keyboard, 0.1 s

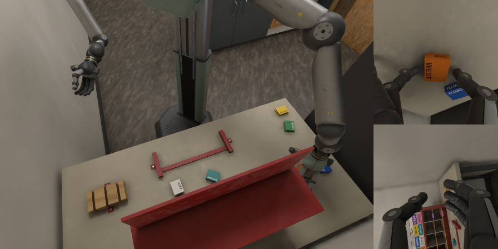R -522 683 630, -20 18 -96, 3 98 18, 30, tips 0 -24 144, 23 23 146, 0 23 147, -23 23 147. L 497 835 287, 14 99 -8, 51 -1 86, 59, tips 0 40 145, 23 -102 129, 0 -36 147, -23 -102 129. Base. Camera 858, -2 85 53, 100 2 0

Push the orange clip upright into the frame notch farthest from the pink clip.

L> a1 x9 thumb 0 -1 0 middle 0 1 0
